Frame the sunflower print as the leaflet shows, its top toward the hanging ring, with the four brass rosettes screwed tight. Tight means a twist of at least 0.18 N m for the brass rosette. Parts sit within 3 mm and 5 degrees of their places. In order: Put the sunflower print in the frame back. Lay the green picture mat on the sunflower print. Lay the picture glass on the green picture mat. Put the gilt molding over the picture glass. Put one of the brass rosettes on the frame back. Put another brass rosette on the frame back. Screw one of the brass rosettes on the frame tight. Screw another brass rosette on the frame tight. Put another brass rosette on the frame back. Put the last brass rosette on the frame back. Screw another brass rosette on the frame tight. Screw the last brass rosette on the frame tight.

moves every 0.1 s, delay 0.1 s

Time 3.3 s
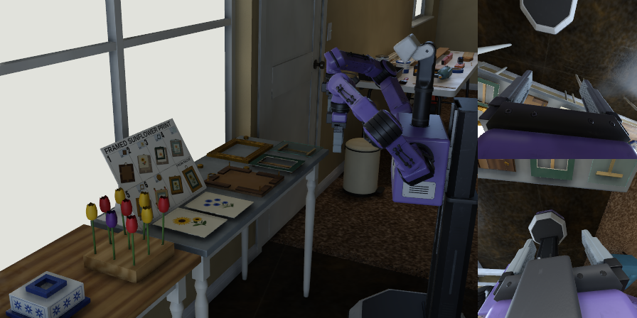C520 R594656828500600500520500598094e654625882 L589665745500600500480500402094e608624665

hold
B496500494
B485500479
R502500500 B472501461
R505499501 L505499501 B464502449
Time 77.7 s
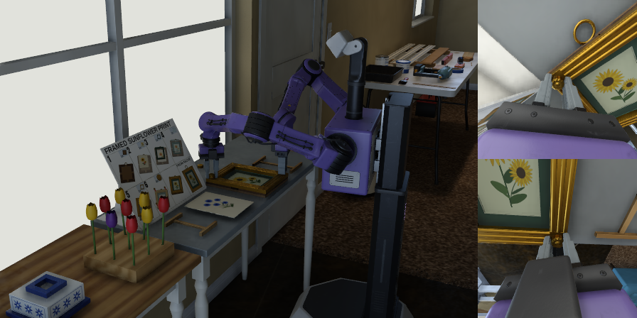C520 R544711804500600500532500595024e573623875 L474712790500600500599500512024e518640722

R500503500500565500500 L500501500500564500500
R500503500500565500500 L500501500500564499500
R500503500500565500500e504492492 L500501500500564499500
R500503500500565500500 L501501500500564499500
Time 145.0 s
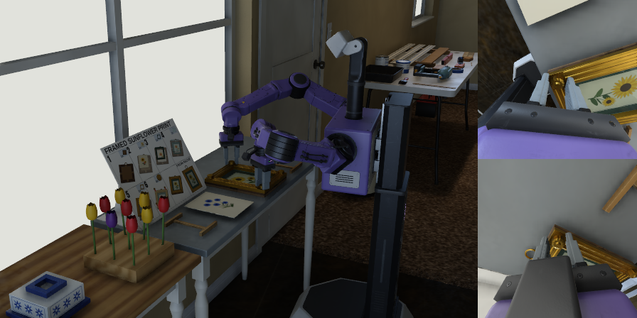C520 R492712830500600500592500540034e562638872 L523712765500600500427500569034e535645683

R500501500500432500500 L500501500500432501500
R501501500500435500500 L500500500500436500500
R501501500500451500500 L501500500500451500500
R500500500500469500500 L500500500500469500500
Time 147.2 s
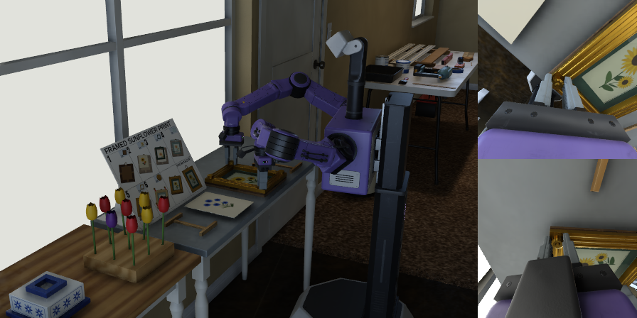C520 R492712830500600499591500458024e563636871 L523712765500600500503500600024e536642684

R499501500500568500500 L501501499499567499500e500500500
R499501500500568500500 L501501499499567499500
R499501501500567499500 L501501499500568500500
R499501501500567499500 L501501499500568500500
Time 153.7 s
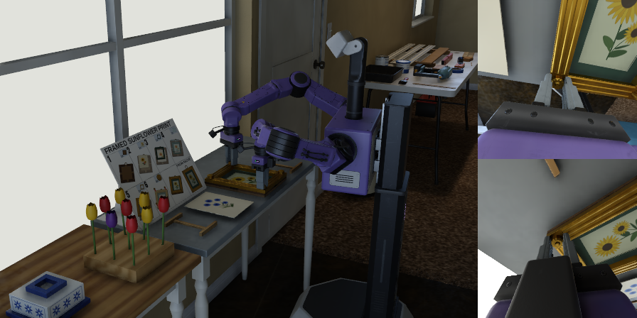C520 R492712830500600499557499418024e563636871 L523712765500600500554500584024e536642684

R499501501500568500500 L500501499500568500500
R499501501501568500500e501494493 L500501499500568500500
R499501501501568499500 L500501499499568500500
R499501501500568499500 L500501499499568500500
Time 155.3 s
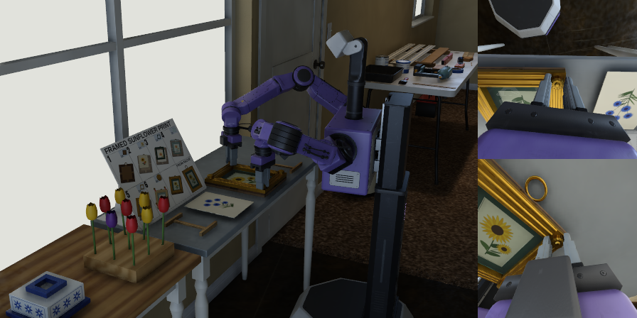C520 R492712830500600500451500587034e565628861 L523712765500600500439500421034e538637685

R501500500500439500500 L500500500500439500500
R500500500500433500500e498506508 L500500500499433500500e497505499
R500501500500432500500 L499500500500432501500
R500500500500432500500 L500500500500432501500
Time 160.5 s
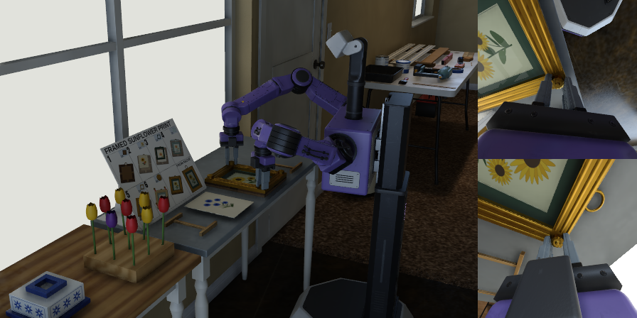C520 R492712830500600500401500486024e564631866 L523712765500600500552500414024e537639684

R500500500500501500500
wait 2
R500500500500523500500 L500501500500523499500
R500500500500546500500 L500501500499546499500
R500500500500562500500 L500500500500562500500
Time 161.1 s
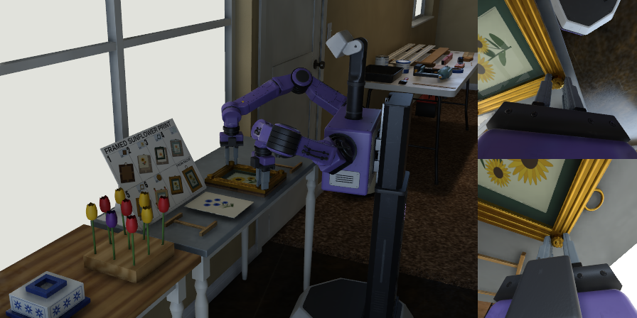C520 R492712830500600500400500501025e564631865 L523712765500600500538500407025e537639685

R500500500500565500500e501492489 L500500500500565500500
R500500500500565499500 L500500500500565500500
R499500500500562500500 L500500500499561500500
R499500500500544500500 L500501500499544500500
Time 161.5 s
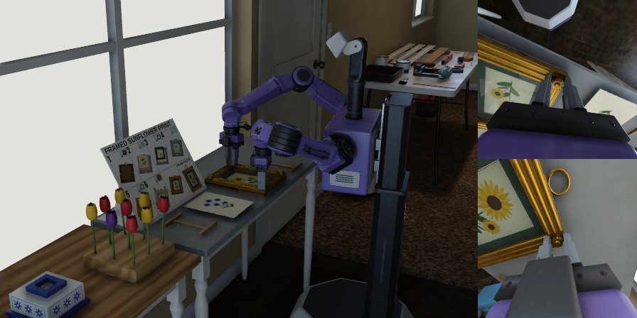C520 R492712830500600500432500573025e565628861 L523712765500600500460500409025e537638685

R499500500500524500512 L500501500499524500512
R500500501 L500500500500509500500
hold
L500500500
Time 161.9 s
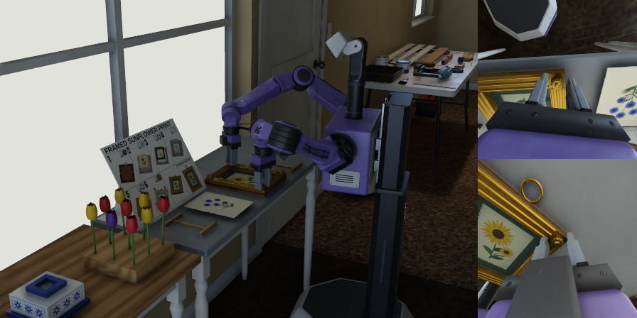C520 R492712830500600500457500590037e565628860 L523712765500600499434499425037e537637685

hold
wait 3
R500501500
hold
hold
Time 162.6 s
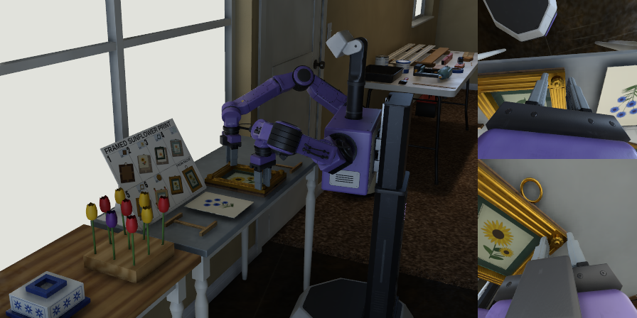C520 R492712830500600500457500590037e565627860 L523712765500600500434500425037e537637685

R500498500500495500500 L500497500500495500500
R501493501500489500518 L500493500500489500518
R503484502500481500500 L498485498500481500500
R506477504500476500500 L495478496500476500500
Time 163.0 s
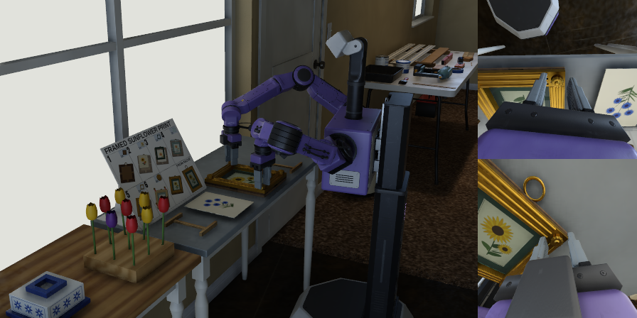C520 R492710831500600500449500586055e565627861 L523710765500600500440500420054e538637685

R513471509500472500500 L487470492500473500500
R521468514500472500500 L479468487500471500500
R531470521500472500500 L469470480500471500500
R539475525500472500500 L462475475499471500500
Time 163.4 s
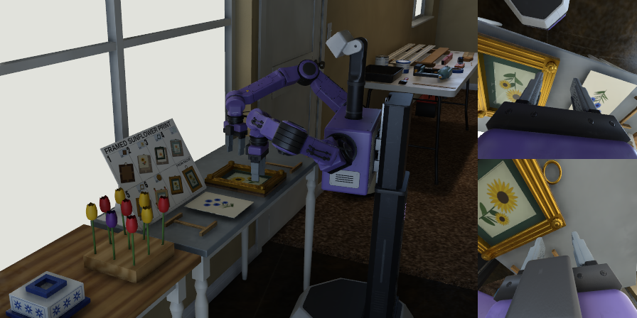C520 R499698835499600500420500561055e573620868 L516698760500600500476500403055e542637681

R543482528500471499500e540481531 L458482472499472500500
R542488527500472499500e538486529 L458489473499473500500
R533495522500477499500e529492522 L467495478499478500500
R522499514500484499500 L477498485499484501500
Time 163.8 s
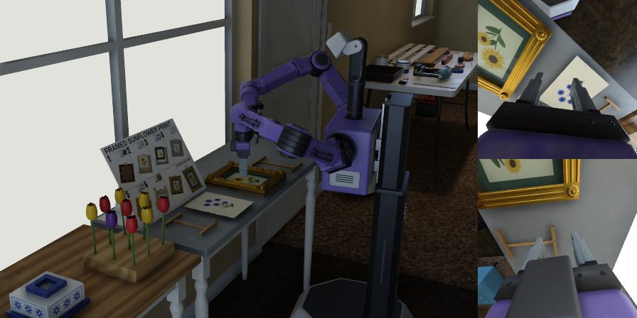C520 R513693845499600499405499530055e587615880 L502693751501600500509500400055e544638678

R511501507 L489500493499491501500
hold
R501500501
hold
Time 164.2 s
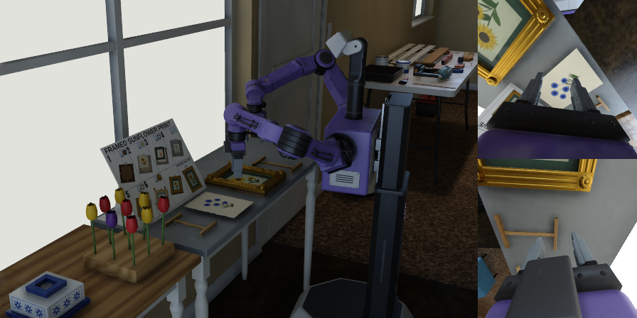C520 R516693847500600499403500523055e589614882 L499693749500600499518499402055e544638678

R500501500500500500500
R500501500
hold
hold
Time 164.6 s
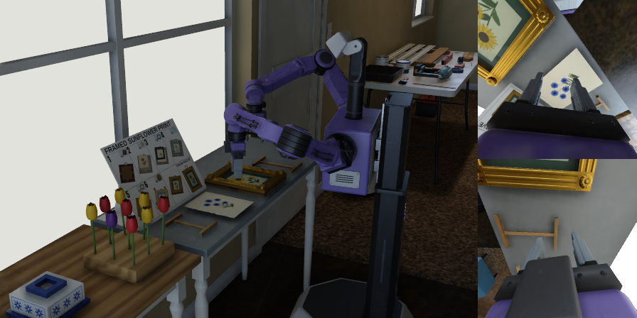C520 R516693847500600499403500523055e589614881 L499693749500600499517499402055e544638678

hold
hold
hold
hold
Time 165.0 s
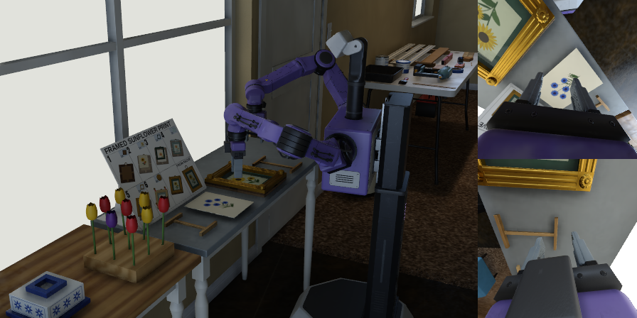C520 R516693847500600499403500523055e589614881 L499693749500600499517499402055e544638678

done
